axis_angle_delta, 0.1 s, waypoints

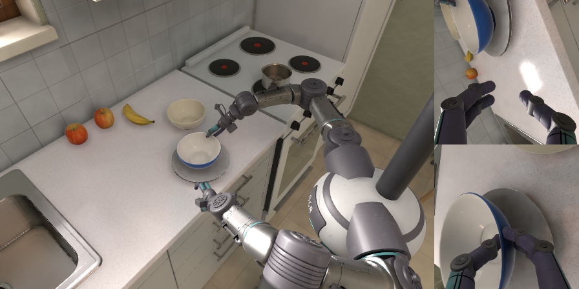R 387 -358 73, 70 17 -70, -42 -70 -58, 1, tips 0 -7 95, 8 1 95, -8 11 97. L 396 -83 122, 45 -66 -60, -5 66 -75, 23, tips 0 18 96, 8 -16 96, -8 -16 96. Camera 324 386 812, 3 -69 -72, -100 -4 -1

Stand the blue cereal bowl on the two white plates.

right position: -0.1 0.1 0.0; rotation: 0.55 -0.74 -0.39 0.7; gripper: 0.0; thumb: 0.0 -0.1 0.0; index: 0.0 0.1 0.0; middle: 0.0 0.1 0.0
left position: 0.0 0.0 0.0; gripper: 2.3; thumb: 0.0 0.0 0.0; index: 0.0 0.1 0.0; middle: 0.0 0.1 0.0
